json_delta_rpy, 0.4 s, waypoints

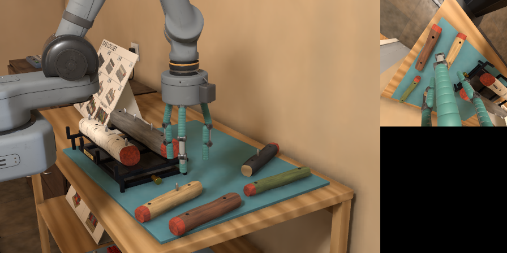R 443 -52 137, 0 1 -100, -99 12 0, 79. Base. Camera -38 -947 562, 46 83 -32, 87 -49 -2

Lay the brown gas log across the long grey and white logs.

{"arm": {"position": {"x": 12.7, "y": -77.7, "z": -51.1}, "rotation": {"roll": -0.4, "pitch": 0.1, "yaw": -11.7}}, "base": {"forward": 0.0, "left": 0.1, "turn_left": 0.0}}
